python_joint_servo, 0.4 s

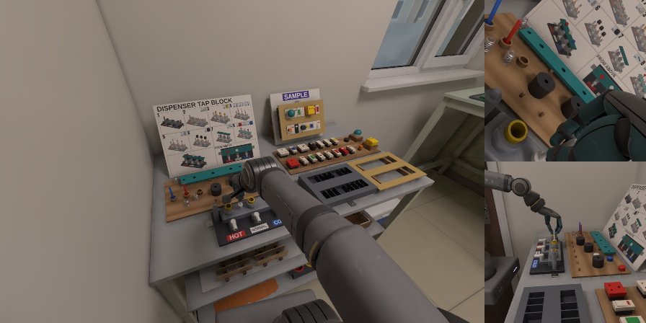R joints -2 -22 7 127 3 38 -1, 403 75 95, 0 0 -100, 99 15 0, 1, tips 13 33 105, 18 46 105, 3 48 106. Torso joints 414. Camera 24 142 539, 77 -15 -62, -20 -98 0
arm.servo_j([-0.036, -0.383, 0.123, 2.214, 0.057, 0.659, -0.014])
arm.gripper.move(0.001)
arm.move_thumb(0.013, 0.033, 0.105)
arm.move_index(0.018, 0.046, 0.105)
arm.move_middle(0.003, 0.048, 0.106)
torso.move(0.414)

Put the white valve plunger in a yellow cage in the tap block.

arm.servo_j([-0.039, -0.386, 0.014, 2.145, 0.092, 0.738, -0.139])
arm.gripper.move(0.000)
arm.move_thumb(0.013, 0.034, 0.104)
arm.move_middle(0.004, 0.047, 0.105)
